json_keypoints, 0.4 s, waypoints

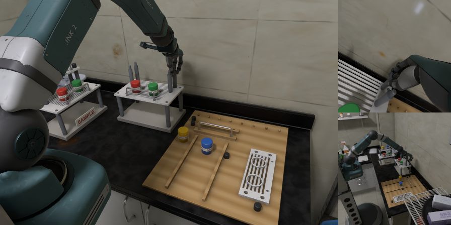R 755 -76 211, 13 12 -98, 95 -31 9, 8, tips 16 38 125, 25 60 126, 7 62 125. Base. Camera -147 -313 601, 81 24 -53, 25 -97 -6
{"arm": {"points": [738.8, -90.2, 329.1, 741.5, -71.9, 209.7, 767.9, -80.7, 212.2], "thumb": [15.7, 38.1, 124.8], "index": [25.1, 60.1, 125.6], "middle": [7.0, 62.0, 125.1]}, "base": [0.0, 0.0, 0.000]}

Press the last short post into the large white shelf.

{"arm": {"points": [742.5, -90.9, 335.6, 738.8, -70.9, 215.9, 773.0, -82.2, 218.4], "thumb": [15.5, 32.9, 125.0], "index": [25.3, 64.9, 125.9], "middle": [6.6, 66.2, 125.4]}}
